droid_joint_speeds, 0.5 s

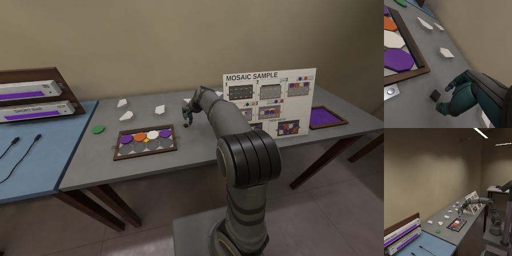R joints -28 11 -30 98 27 40 -35, 538 53 891, 0 0 -100, 95 33 0, 18, tips 12 18 104, 13 61 105, 5 37 62. Torso joints 368. Base. Head -12 44. Camera 20 142 1345, 70 -15 -69, -21 -98 0

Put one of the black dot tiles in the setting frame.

[0.02, 0.06, 0.05, 0.08, 0.09, -0.13, -0.07, 0.85, 0.000, 0.010, 0.000, 0.001, -0.008, 0.000, 0.000, 0.000, 0.000, 0.000, 0.000, 0.000, 0.000, 0.00, 0.00]
